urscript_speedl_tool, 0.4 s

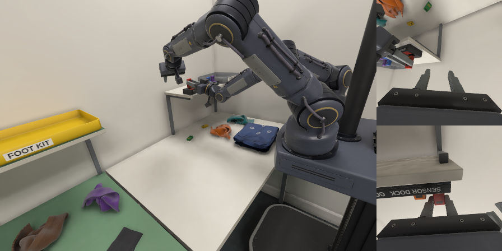R -3 175 1000, -72 -23 66, -67 1 -74, 27. L -100 129 885, -22 58 79, -96 0 -27, 45. Base. Camera 563, -4 41 91, 100 9 0

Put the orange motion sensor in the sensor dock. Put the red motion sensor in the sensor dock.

speedl(in_tool([0.003, 0.001, 0.003, 0.00, 0.00, 0.00]), a=5) # right
rq_move(255) # right
speedl(in_tool([0.000, 0.000, 0.000, 0.00, 0.00, 0.00]), a=5) # left
rq_move(151) # left
set_base([0.000, 0.000, 0.000])
